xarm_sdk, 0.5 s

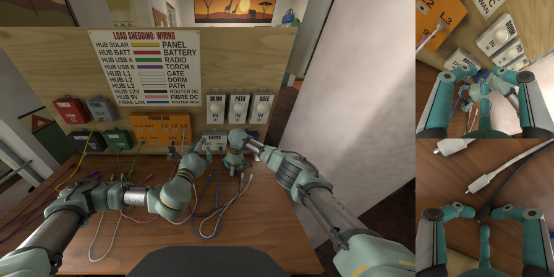R 638 -140 -1, 1 0 -100, -23 97 0, 33, tips 0 -27 132, 19 11 132, -21 12 132. L 543 21 259, 95 -30 0, -5 -16 99, 33, tips 0 24 147, 21 -12 147, -21 -12 147. Base. Head 0 36. Camera 113 1 610, 81 0 -59, 0 -100 0
right.set_servo_cartesian([638.2, -139.7, -1.4, -179.8, 0.3, -166.6])
right.set_gripper_position(195)
right.move_thumb(0.0, -27.2, 132.0)
right.move_index(18.5, 10.8, 131.5)
right.move_middle(-21.0, 12.2, 131.6)
left.set_servo_cartesian([542.7, 21.1, 258.5, 90.0, -9.9, 72.6])
left.set_gripper_position(196)
left.move_thumb(0.0, 24.4, 146.7)
left.move_index(20.7, -12.1, 146.9)
left.move_middle(-21.3, -12.4, 146.5)
base.move(0.0, 0.0, 0.0)
head.move(0.1, 36.0)

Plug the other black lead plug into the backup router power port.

right.set_servo_cartesian([633.8, -141.2, -0.4, -179.8, 0.1, -162.5])
right.set_gripper_position(170)
right.move_thumb(0.0, -22.7, 132.7)
right.move_index(20.0, 11.4, 132.7)
right.move_middle(-20.0, 11.4, 132.9)
left.set_servo_cartesian([543.1, 21.0, 258.3, 90.0, -9.9, 72.6])
left.move_index(21.2, -12.4, 146.6)
left.move_middle(-21.2, -12.5, 146.6)
base.move(0.2, 0.0, 0.0)
